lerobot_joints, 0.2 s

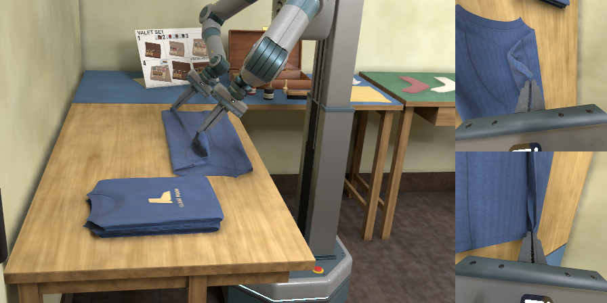R joints 49 47 -113 122 -13 -76 19, 485 -235 33, 71 -1 -71, 71 -1 71, 3. L joints 54 52 -117 137 -6 -83 16, 424 244 91, 62 0 -78, 78 0 62, 4. Torso joints 873. Base. Camera 638 1971 710, -16 -91 -37, -99 15 5
{"right_j1.pos": 48.9, "right_j2.pos": 47.2, "right_j3.pos": -112.7, "right_j4.pos": 121.8, "right_j5.pos": -13.2, "right_j6.pos": -76.5, "right_j7.pos": 19.3, "right_grip.pos": 2, "left_j1.pos": 54.1, "left_j2.pos": 52.4, "left_j3.pos": -116.6, "left_j4.pos": 137.2, "left_j5.pos": -6.2, "left_j6.pos": -83.3, "left_j7.pos": 16.5, "left_grip.pos": 3, "t1.pos": 873.5, "forward.pos": 0.0, "left.pos": 0.0, "turn_left.pos": 0.0}

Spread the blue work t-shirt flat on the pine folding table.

{"right_j1.pos": 48.6, "right_j2.pos": 47.2, "right_j3.pos": -112.7, "right_j4.pos": 121.8, "right_j5.pos": -13.5, "right_j6.pos": -76.7, "right_j7.pos": 19.4, "right_grip.pos": 2, "left_j1.pos": 47.5, "left_j2.pos": 51.4, "left_j3.pos": -118.7, "left_j4.pos": 134.5, "left_j5.pos": -17.9, "left_j6.pos": -85.0, "left_j7.pos": 19.8, "left_grip.pos": 2, "t1.pos": 873.5, "forward.pos": -0.1, "left.pos": 0.1, "turn_left.pos": 0.0}
